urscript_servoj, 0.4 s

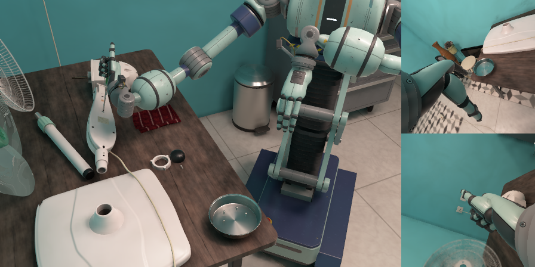R joints 50 34 -11 42 105 109 8, 484 -707 278, -1 -94 33, -100 -2 -7, 0, tips 68 94 80, 22 39 60, 5 37 57, -12 34 51. L joints 92 14 -81 107 56 -99 87, 517 -41 253, 0 0 -100, -100 0 0, 96, tips 15 12 123, 21 -106 124, 4 -106 125, -13 -107 122. Torso joints 347. Camera 1496 97 982, -71 -29 -64, -38 93 0
servoj([0.8743, 0.5853, -0.1862, 0.7258, 1.8392, 1.9052, 0.1373]) # right
rq_move(255) # right
set_thumb([0.068, 0.094, 0.080]) # right
set_index([0.022, 0.039, 0.060]) # right
set_middle([0.005, 0.037, 0.057]) # right
set_ring([-0.012, 0.034, 0.051]) # right
servoj([1.6065, 0.2518, -1.4128, 1.8619, 0.9831, -1.7197, 1.5175]) # left
rq_move(0) # left
set_thumb([0.015, 0.012, 0.123]) # left
set_index([0.021, -0.106, 0.124]) # left
set_middle([0.004, -0.106, 0.125]) # left
set_ring([-0.013, -0.107, 0.122]) # left
set_torso([0.347])

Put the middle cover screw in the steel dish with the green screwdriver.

servoj([0.5998, 0.6626, -0.1909, 1.1201, 1.8902, 1.6912, 0.0537]) # right
set_thumb([0.064, 0.096, 0.080]) # right
set_index([0.022, 0.044, 0.057]) # right
set_middle([0.005, 0.043, 0.053]) # right
set_ring([-0.013, 0.039, 0.047]) # right
servoj([1.6065, 0.2493, -1.4135, 1.8571, 0.9830, -1.7188, 1.5154]) # left
